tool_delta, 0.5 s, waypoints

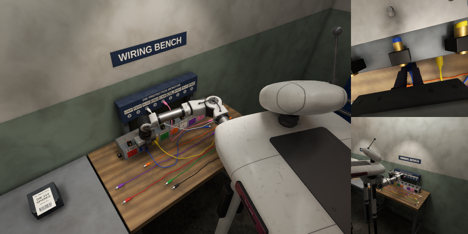R -179 963 843, -8 99 11, 80 -1 60, 13. Base. Camera 1872, 0 65 76, 100 1 0

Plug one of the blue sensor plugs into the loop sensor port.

R500501500500503500487 B500500500
